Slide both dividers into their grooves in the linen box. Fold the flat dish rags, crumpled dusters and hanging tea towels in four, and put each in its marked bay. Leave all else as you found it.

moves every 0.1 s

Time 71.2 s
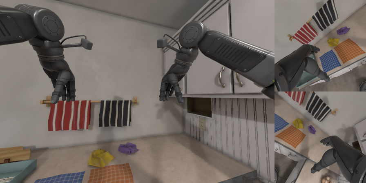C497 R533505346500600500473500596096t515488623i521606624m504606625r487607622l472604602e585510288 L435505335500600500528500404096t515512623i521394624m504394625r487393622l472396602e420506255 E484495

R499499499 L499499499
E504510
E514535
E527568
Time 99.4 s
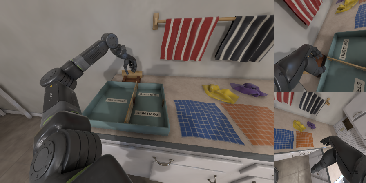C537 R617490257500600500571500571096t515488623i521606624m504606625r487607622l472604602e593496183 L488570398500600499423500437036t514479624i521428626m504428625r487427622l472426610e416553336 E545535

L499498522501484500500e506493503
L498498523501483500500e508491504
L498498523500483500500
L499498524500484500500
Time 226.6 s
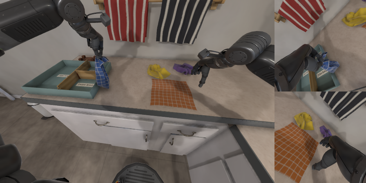C544 R580576350501600505507495600085t515497625i522596626m504597626r487597622l473597606e627554266 L454553366487599502488500401000t511458623i517447624m507455562r490457556l478458551e395526295 E508542

L532512495501500505500
L532509495501500505500
L533508495500500504500
L533508495500500503500e525491513
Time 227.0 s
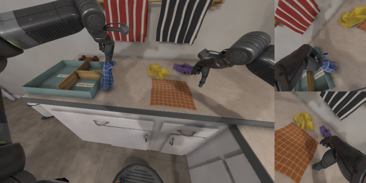C544 R580576350501600505507495600085t515497625i522596626m504597626r487597622l473597606e627554266 L466557364481598502488500401000t511458623i517447624m507455562r490457556l478458551e402524300 E508542

L532509495500500502500
L530511495
L529514495
L528516495
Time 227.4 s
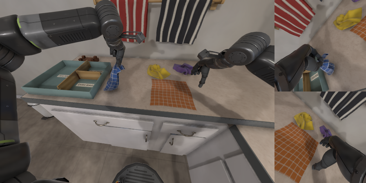C544 R580576350501600505507495600085t515497625i522596626m504597626r487597622l473597606e627554266 L478563363479598502488500401000t511458623i517447624m507455562r490457556l478458551e411522305 E508542

L527518495
L526519495
L525520496e520502509
L523521496
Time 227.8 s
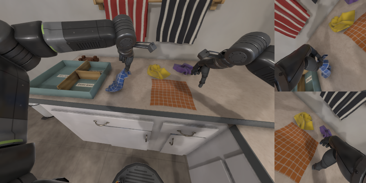C544 R580576350501600505507495600085t515497625i522596626m504597626r487597622l473597606e627554266 L488570362479598502488500401000t511458623i517447624m507455562r490457556l478458551e419523309 E508542

L522522496
L521523496500501499500
L521525497500501498500
L519526497500500498500
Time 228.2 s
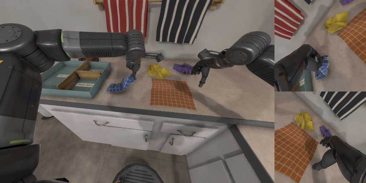C544 R580576350501600505507495600085t515497625i522596626m504597626r487597622l473597606e627554266 L497580361480598502488500401000t511458623i517447624m507455562r490457556l478458551e425526313 E508542

L518527496500500498500
L517526497500500498500
L517527497500500497500e514511507
L516527497500500497500
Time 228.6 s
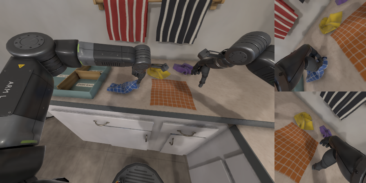C544 R580576350501600505507495600085t515497625i522596626m504597626r487597622l473597606e627554266 L504591360483599502488500401000t511458623i517447624m507455562r490457556l478458551e431531316 E508542

L515527497500500496500
L513527497500500495500
L511525498500500495500
L508520498500500496500
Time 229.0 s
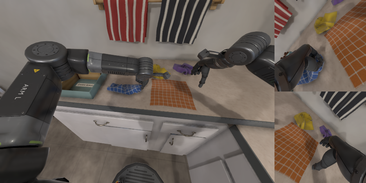C544 R580576350501600505507495600085t515497625i522596626m504597626r487597622l473597606e627554266 L509600359488599502488500401000t511458623i517447624m507455562r490457556l478458551e435537318 E508542

L505514498500500496500
L503507498
hold
L499499499500500500500
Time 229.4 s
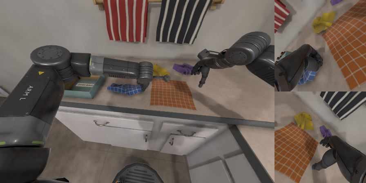C544 R580576350501600505507495600085t515497625i522596626m504597626r487597622l473597606e627554266 L511604359491600502488501401000t511458623i517447624m507455562r490457556l478458551e435540319 E508542

hold
hold
L499499499
hold
L498499500
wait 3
Lt510464479i508535477
Lt507477488i504523487m500501503r500501502l500500501
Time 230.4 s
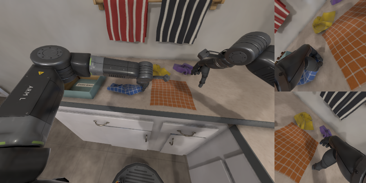C544 R580576350501600505507495600085t515497625i522596626m504597626r487597622l473597606e627554266 L511604359491600502488500401000t511458623i517447624m507455562r490457556l478458551e435540319 E508542

Lt505504499i500497499m500503505r500501504l501502503
L499499499t504525502i498477502m500501507r500503507l501502505
Lt505529502i498472502m500501509r500502508l500501504
Lt503527501i498475501l500501503
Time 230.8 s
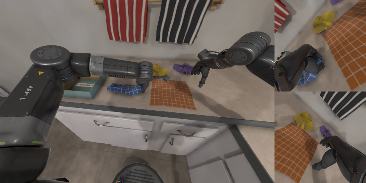C544 R580576350501600505507495600085t515497625i522596626m504597626r487597622l473597606e627554266 L511604359491600502488500401018t515476624i516429626m507457570r490460563l479460556e435540319 E508542

Lt500511500i499491500
Lt500502500l500500502
L499498499t499499500l500500502
L501494499
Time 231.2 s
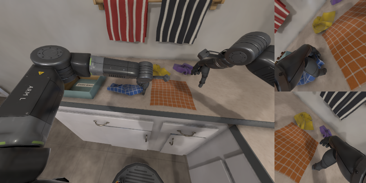C544 R580576350501600505507495600085t515497625i522596626m504597626r487597622l473597606e627554266 L511604359491600501488500401033t515487624i515420626m507457574r490460566l478461558e435540319 E508542

L503488498499500499500t500502501i501498500
L504481498499500498500t500503501e501491498
L502476499499500498500i500498500e500488497
L500473499500500497500t500503500i500497500e496487496
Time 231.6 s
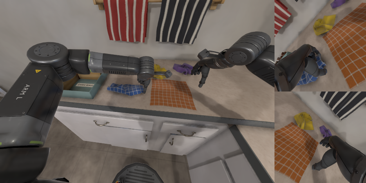C544 R580576350501600505507495600085t515497625i522596626m504597626r487597622l473597606e627554266 L512599359493600500488499401037t515489625i515418626m507457574r490460566l478461559e435537318 E508542

L496470500500501497500t500503500i500497500e492487495
L487467500500504497500i500496500
L476464501499506497500t500503500i500496500
L465463501499509497500
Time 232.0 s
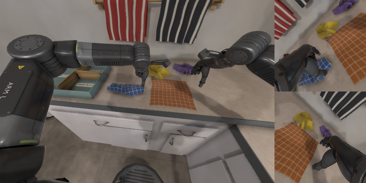C544 R580576350501600505507495600085t515497625i522596626m504597626r487597622l473597606e627554266 L509586359497600500484500401042t515492625i515414626m507457574r490460566l478461559e428532316 E508542

L457466501499510497500t500504500i500497500
L452472502500509498500e452498481
L451479502500507498500e455499479
L454488502e461504481
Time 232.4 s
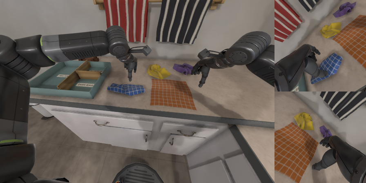C544 R580576350501600505507495600085t515497625i522596626m504597626r487597622l473597606e627554266 L494576360500600500473500404046t515495625i515411626m507457574r490460566l478461559e410531309 E508542

L455495502e465508482
L456499503
L456500503
L454499503
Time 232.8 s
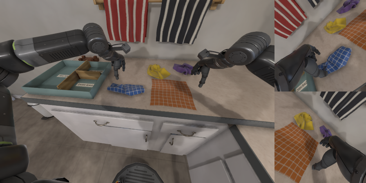C544 R580576350501600505507495600085t515497625i522596626m504597626r487597622l473597606e627554266 L475574361501600500471500404047t515496625i515411626m507457574r490460566l478461559e397535302 E508542

L453499503
L454499503
L458499503e479506480
L465499503
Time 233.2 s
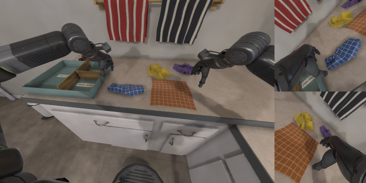C544 R580576350501600505507495600085t515497625i522596626m504597626r487597622l473597606e627554266 L458575363501600500471500404047t515496625i515411626m507457574r490460566l478461559e387539294 E508542

L473498502
L485499500
hold
L500499499
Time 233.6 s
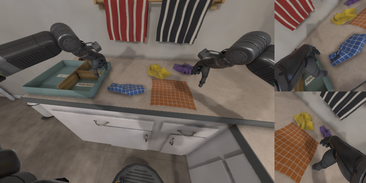C544 R580576350501600505507495600085t515497625i522596626m504597626r487597622l473597606e627554266 L451574364501600500471500404047t515496625i515411626m507457574r490460566l478461559e384540290 E508542

hold
hold
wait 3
L501498498
hold
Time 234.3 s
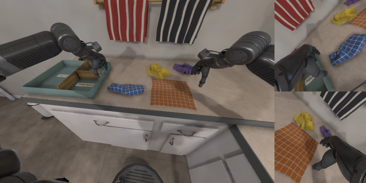C544 R580576350501600505507495600085t515497625i522596626m504597626r487597622l473597606e627554266 L451574364500600500471500404047t515496625i515411626m507457574r490460566l478461559e384540290 E508542

hold
L500499499
hold
Ri499501500m500499500
Rt501498500i498503500m500486498r500493500l500499500
Rt501494499i496506499m501460482r501469493l502481504
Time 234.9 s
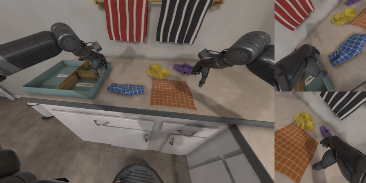C544 R580576350501600505507495600083t515496625i520599625m504589625r487593622l473595607e627554266 L451574364500600500471500404047t515496625i515411626m507457574r490460566l478461559e384540290 E508542

Rt500492499i495507499m502453464r502448471l505452493
Rt500493498i496506498m502463453r503452449l507444467
Rt500496499r502474456l504465453
Rl502489463
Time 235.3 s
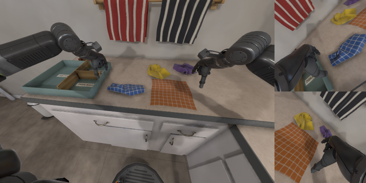C544 R580576350501600505507495600072t515488623i516605624m506544577r490540573l479538571e627554266 L451574363500600500471500404047t515496625i515411626m507457574r490460566l478461559e384540290 E508542

Rm500499495l499501481
Rr500500498l500500496
Rr500500498l500500498
Rr500500498l501500498
R499499499t500501501i500499501r500500498l501500498 Lt500499500
R496499500r500500498l500500499 L500499499500501500500t500497500i500504500
